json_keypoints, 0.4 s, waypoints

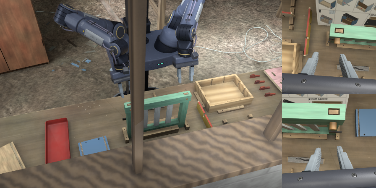R 513 -231 223, 39 5 -92, 11 -99 0, 35. L 532 53 264, 35 -1 -94, -2 -100 0, 47. Base. Camera 1387 -418 1143, -67 20 -72, 27 96 1
{"right": {"points": [466.7, -236.8, 333.9, 510.3, -203.9, 223.6, 516.4, -258.8, 223.4]}, "left": {"points": [490.9, 54.2, 376.5, 531.7, 19.4, 264.1, 532.8, 86.7, 263.7]}, "base": [0.0, 0.0, 0.000]}

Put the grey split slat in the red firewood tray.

{"right": {"points": [445.6, -236.7, 299.0, 476.9, -185.3, 190.3, 503.0, -243.9, 189.1]}, "left": {"points": [445.6, 79.6, 421.7, 486.4, 38.6, 309.2, 487.7, 118.4, 308.9]}}
